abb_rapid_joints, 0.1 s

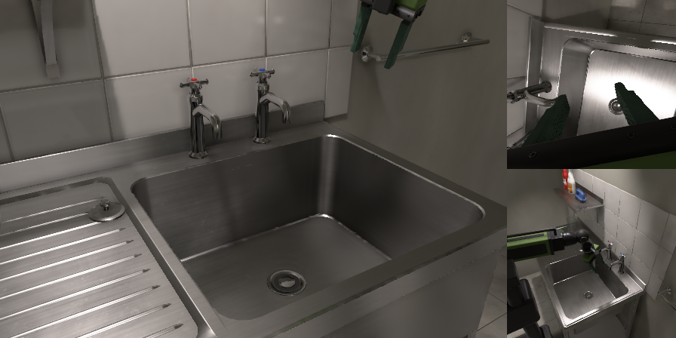R joints 100 33 0 -69 -122, -65 -633 1162, -7 -35 -93, -39 87 -30, 67. Torso joints 901. Camera 599 25 1349, -45 -77 -44, -86 51 0
MoveAbsJ [100.2,32.6,-0.2,-69.2,-122.2], vmax, fine, tool0;
g_MoveTo 66.6;
Set_torso [901.2];

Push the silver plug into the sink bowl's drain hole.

MoveAbsJ [94.8,20.2,0.3,-62.9,-127.3], vmax, fine, tool0;
g_MoveTo 57.6;
